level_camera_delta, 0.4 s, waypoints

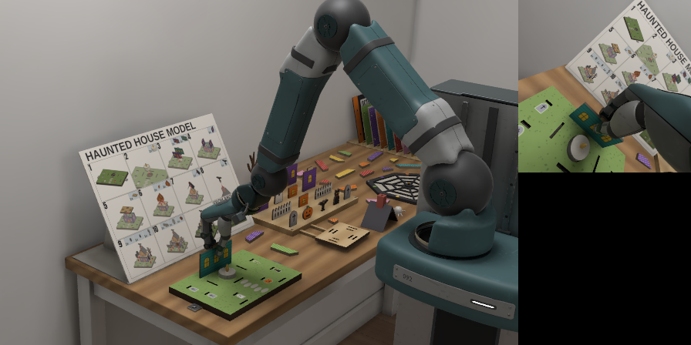R -68 754 1535, -4 100 8, -80 -8 59, 1, tips 15 39 125, 21 56 126, 3 55 126. Base. Camera 1620, 1 35 94, 100 -3 0

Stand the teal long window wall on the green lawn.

R500501500500500500515t500492499i500507500m500507499 B500500500
